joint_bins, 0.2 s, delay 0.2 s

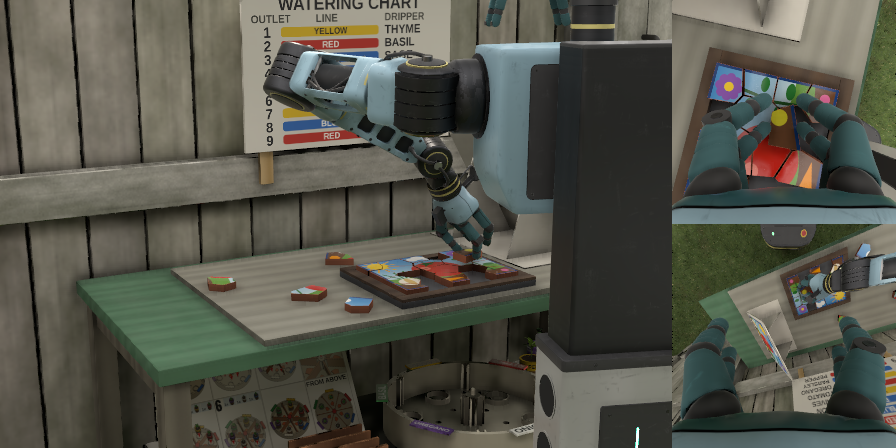R joints 147 6 -119 61 148 -104 -43, 442 -37 504, 0 0 -100, 0 100 0, 112, tips 19 -66 131, 19 66 131, -19 66 131, -19 -66 131. L joints 98 41 -125 115 -116 30 -60, 460 52 83, 30 -45 -84, -84 -54 -1, 24, tips 19 20 131, 19 -20 131, -19 -23 132, -19 22 132. Torso joints 737. Base. Camera -1264 549 545, 96 -13 -23, -14 -99 -1

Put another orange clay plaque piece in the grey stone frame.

128 128 128 127 128 128 128 255 128 128 128 128 128 128 128 128 128 128 128 128 124 129 128 128 138 128 105 56 128 128 128 128 128 128 128 129 128 128 127 127 127 128 128 128
